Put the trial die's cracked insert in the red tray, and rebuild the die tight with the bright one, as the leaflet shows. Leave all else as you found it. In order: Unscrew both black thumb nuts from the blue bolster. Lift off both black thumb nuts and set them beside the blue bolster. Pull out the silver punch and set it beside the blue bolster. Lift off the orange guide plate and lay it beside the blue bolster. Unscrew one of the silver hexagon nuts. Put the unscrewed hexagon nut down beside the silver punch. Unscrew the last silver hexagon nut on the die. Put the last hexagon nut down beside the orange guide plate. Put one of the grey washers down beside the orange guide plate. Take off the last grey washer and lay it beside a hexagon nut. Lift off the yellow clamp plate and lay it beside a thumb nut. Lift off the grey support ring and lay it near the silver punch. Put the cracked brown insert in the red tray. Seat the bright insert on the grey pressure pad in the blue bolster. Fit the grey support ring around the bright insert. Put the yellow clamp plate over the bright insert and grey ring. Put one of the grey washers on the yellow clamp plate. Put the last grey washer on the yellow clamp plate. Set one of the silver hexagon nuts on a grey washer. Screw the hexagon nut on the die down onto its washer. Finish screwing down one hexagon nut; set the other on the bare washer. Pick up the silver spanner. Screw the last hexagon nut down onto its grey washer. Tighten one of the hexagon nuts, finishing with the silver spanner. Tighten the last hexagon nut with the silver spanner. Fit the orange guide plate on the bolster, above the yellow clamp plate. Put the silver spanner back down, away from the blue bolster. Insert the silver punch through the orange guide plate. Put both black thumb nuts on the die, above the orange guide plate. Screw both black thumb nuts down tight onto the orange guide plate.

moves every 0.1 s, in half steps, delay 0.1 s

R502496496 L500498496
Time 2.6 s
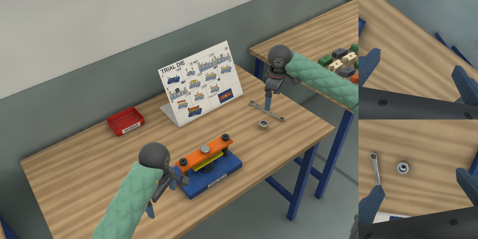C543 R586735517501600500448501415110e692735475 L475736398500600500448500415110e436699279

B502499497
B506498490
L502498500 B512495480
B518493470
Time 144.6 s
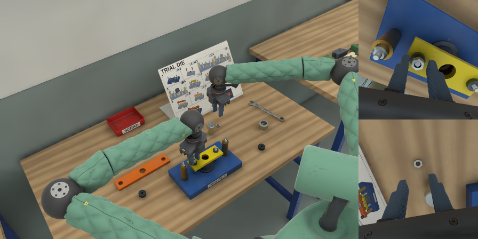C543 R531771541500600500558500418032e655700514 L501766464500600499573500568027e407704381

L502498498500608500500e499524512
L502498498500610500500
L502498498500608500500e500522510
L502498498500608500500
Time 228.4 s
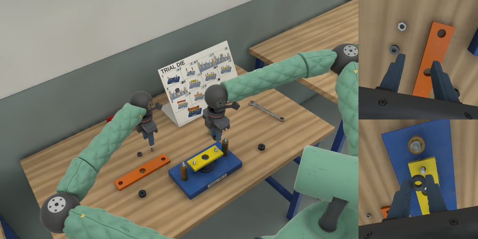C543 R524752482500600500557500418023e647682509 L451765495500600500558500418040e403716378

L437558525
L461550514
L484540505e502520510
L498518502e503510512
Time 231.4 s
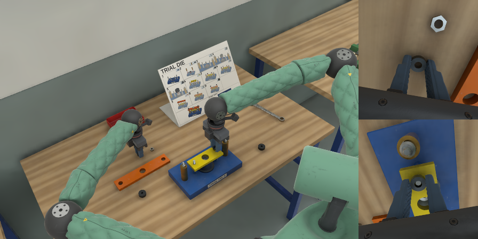C543 R524765481500600500557500418023e645688511 L438792500500600500558500418023e403728378

R502506500 L502482498
R502514500 L502466498
R502514498 L502448498
R502510498e490508504 L504434500
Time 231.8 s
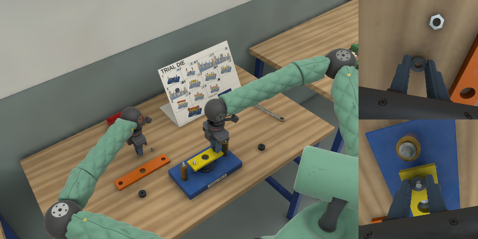C543 R524768481500600500557500418023e644689512 L438787499500600500558500418023e402727378

R502504498 L504430498
L502434498
L500450500e507480514
L502462500
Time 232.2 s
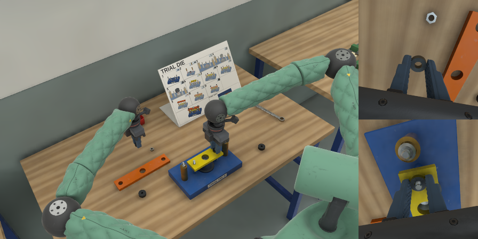C543 R524768481500600500557500418023e644689512 L438773499500600500558500418023e403722378

L504480498
hold
hold
R502498498 L502496500
hold
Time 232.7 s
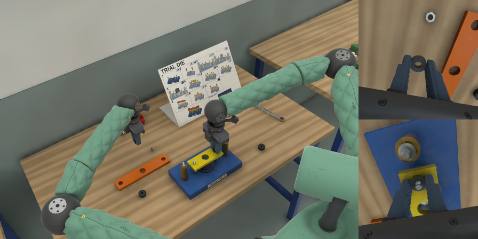C543 R524768481500600500557500418023e644689512 L439770499500600500558500418023e403719378

hold
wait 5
R502498498500500500517
hold
hold
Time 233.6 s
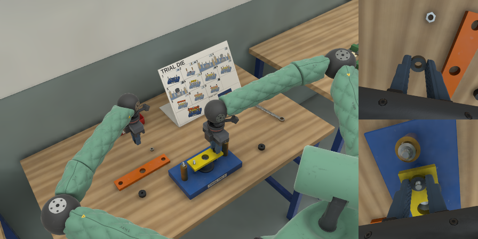C543 R524768481500600500557500418029e644689512 L438770500500600500558500418023e403719378

hold
R504496500
R504486500 L514490493
R502468500 L531484483
R502446502 L551474470
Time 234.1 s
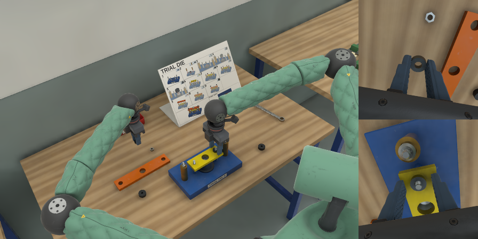C543 R524767481500600500557500418040e644689512 L439770499500600500558500418023e403719377

R504428508502500500492e508478492 L572466461
R508436534e512484493 L582462456
R511458569500500500500e520504501 L586462452
R512482591e520520507 L584462454
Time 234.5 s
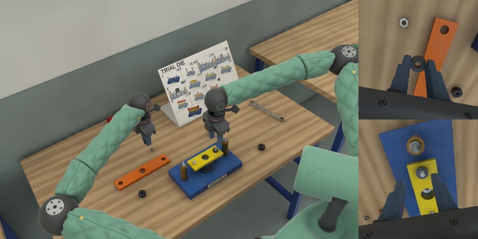C543 R525755485500600501557501418032e647683509 L453764491499600501558501418023e403716376

R514492599e518524509 L584462456
R514496599e514526509 L586466454
R514498597e508526508 L588466452
R514498597e508524508 L590472448
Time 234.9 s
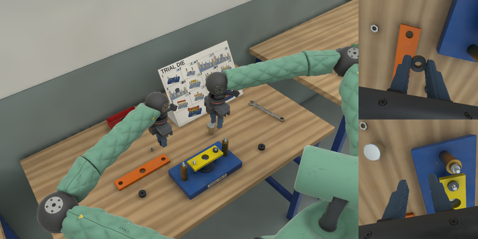C543 R527753506500600500557500418032e653687510 L471756481499600501558501418023e404712375

R514496597e502526510 L590478450
R514506595e498526510 L588484452
R514522593e491532512 L582492456
R511544579e489540514 L570498463
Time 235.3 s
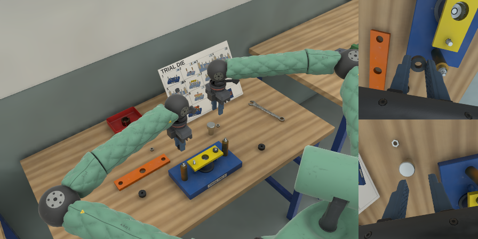C543 R530753527500600500557500418032e655691511 L490752471499600501558501418023e405707378

R508566556e487546515 L549498474
R505582534e487548515 L529498483
R503582514e485548515 L510496492
R502568504e487538511
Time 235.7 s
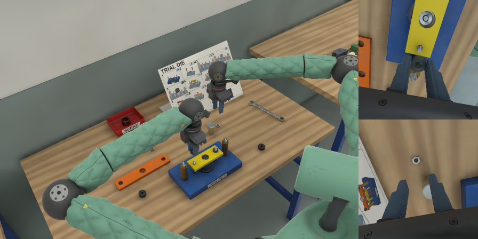C543 R532767541500600500557499418032e655699514 L501752465500600500558500418023e407705382

R500548498
R500526496
hold
hold
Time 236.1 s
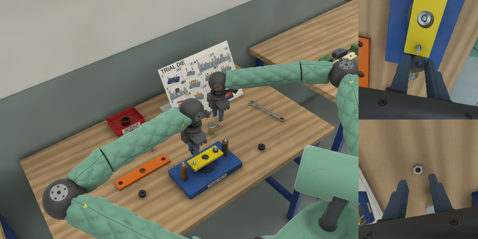C543 R532779541500600500557500418032e654704515 L501752465500600500558500418023e407705382

hold
hold
L502498498
hold
L500498498
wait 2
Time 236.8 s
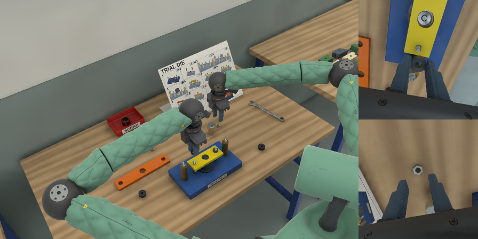C543 R532779541500600500557500418032e654704515 L501752464500600500558500418023e407705382

R502498498 L502500498
R502514500500498502500 L502514498
R504532500 L502530498
R504544500 L502540498
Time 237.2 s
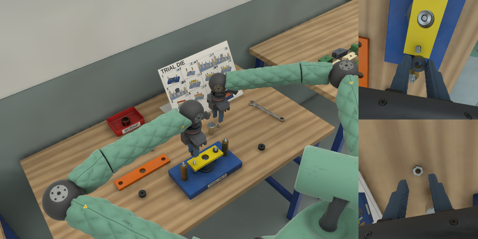C543 R532782541500600500558500419032e654705516 L501754464500600500558500418023e407706382

R502542500e484524507 L502540498e498522506
R502534500 L502530498e498518506
R502520498 L502518498e500516508
R502510498 L502514498e500512506
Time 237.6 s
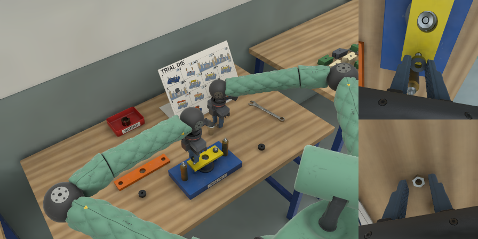C543 R532791542500600500558500419032e654709517 L501763464500600500558500418023e406710382

L502510498
hold
hold
R500496498500500500468 L502498500
hold
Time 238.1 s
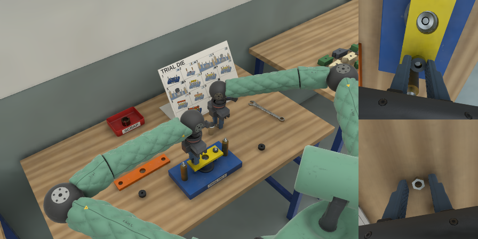C543 R532792542500600500558500419032e654710517 L501765464500600500558500418023e406711382

hold
hold
hold
hold
R502482498 L500506498
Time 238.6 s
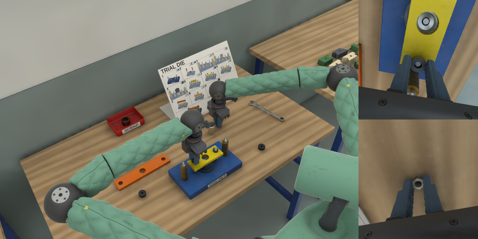C543 R532792541500600500558500419016e654710517 L501765464500600500558500418023e406711382

R502466498 L500514498
R502448498 L502514498
R502436498 L502510498
R502430498e490474496
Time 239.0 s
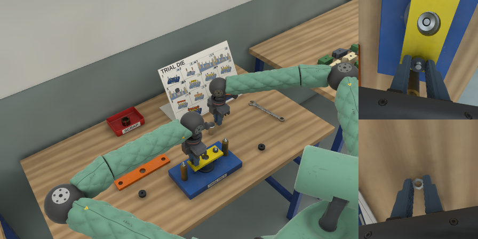C543 R532785541500600500558500419016e655707516 L501768464500600500558500418023e406712382

R502434498
R502448498
R502466500
R502484500
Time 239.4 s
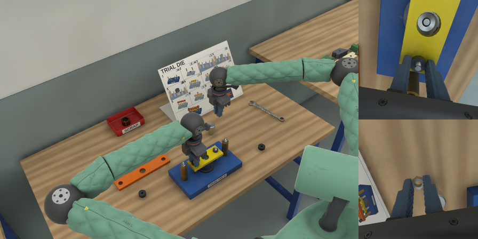C543 R532772541499600500558500419016e655701515 L501768464500600500558500418023e406713382

hold
R500496498
hold
L502500498500500500517
hold
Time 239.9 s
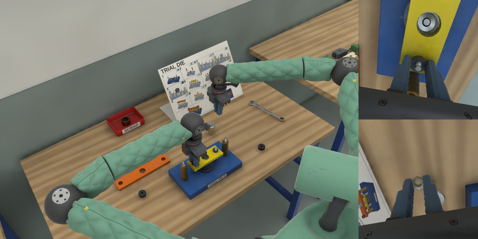C543 R532770542500600500558500419016e655701515 L501768464500600500558500418023e406713382

hold
hold
R502494494500496500500 L502492498
R499486476500474500500 L502474498
